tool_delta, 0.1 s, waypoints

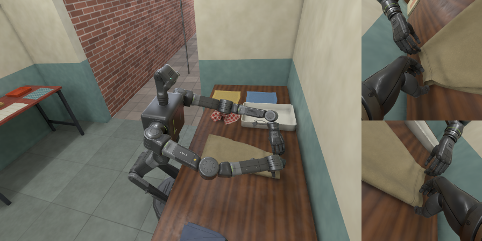R 405 938 724, 19 98 -1, 44 -8 89, 43, tips 15 18 125, 21 75 126, 4 75 125, -12 76 122, -28 78 110. L 460 937 873, 16 98 -10, 17 7 98, 42, tips 15 -18 124, 21 -75 125, 4 -75 125, -13 -76 122, -27 -78 109. Base. Camera 986, -8 58 81, 99 13 0

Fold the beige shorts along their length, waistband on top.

R503500513501500500501t500500500i500500500m500500500r500501500l500500500 L502501514500500500499t500500500i500500500m500500500r500500500l500500500 B500500500
